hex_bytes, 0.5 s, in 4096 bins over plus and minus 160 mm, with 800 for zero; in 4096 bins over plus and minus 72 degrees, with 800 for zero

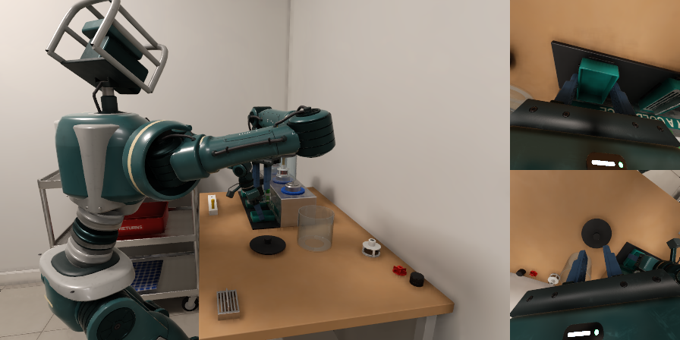R 21 274 879, 0 100 0, -76 0 65, 30. L 21 471 1110, 33 94 6, -18 0 98, 57. Base. Camera 504, 0 25 97, 100 0 0

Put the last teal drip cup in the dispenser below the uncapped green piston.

800800800800800800B9D8008008008008008004D4800800800
